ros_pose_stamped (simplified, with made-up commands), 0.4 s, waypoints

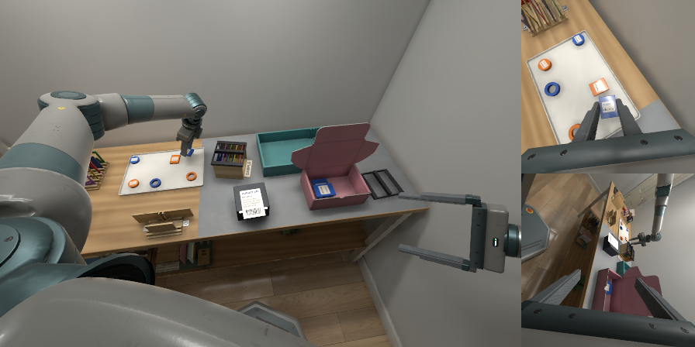R 474 -225 240, 17 84 -52, 60 33 73, 128. L 629 576 65, -5 39 -92, 99 12 0, 39. Base. Head 21 51. Camera 126 27 734, 58 23 -78, 36 -93 0
right_pose: {position: {x: 0.4742, y: -0.2254, z: 0.2403}, orientation: {x: -0.318, y: -0.812, z: -0.482, w: 0.084}}
right_gripper: {position: 0.1280}
left_pose: {position: {x: 0.6285, y: 0.5757, z: 0.0646}, orientation: {x: -0.651, y: -0.733, z: -0.131, w: 0.148}}
left_gripper: {position: 0.0385}
base: {forward: 0.0000, left: 0.0000, turn_left: 0.000}
head: {pan: 0.369, tilt: 0.896}

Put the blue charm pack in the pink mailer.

right_pose: {position: {x: 0.4742, y: -0.2253, z: 0.2403}, orientation: {x: -0.318, y: -0.812, z: -0.482, w: 0.084}}
left_pose: {position: {x: 0.5690, y: 0.4611, z: 0.1443}, orientation: {x: -0.727, y: -0.657, z: -0.146, w: 0.133}}
left_gripper: {position: 0.0351}
head: {pan: 0.367, tilt: 0.896}
